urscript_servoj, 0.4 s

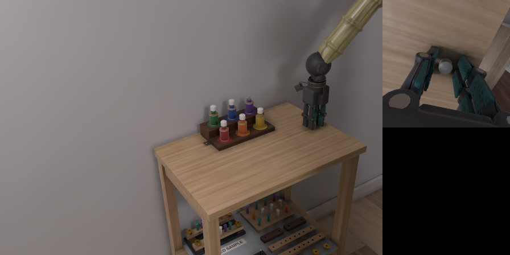R joints 131 28 19 115 -65 -37 64, 659 -247 21, 0 0 -100, -23 -97 0, 36. Torso joints 623. Base. Camera -37 897 776, 68 -54 -50, -66 -75 -8
servoj([2.2845, 0.4947, 0.3329, 2.0152, -1.1281, -0.6411, 1.1236])
rq_move(173)
set_torso([0.623])
set_base([0.000, 0.000, 0.0000])

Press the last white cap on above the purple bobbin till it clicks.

servoj([2.2856, 0.4942, 0.3331, 2.0167, -1.1271, -0.6412, 1.1242])
rq_move(237)
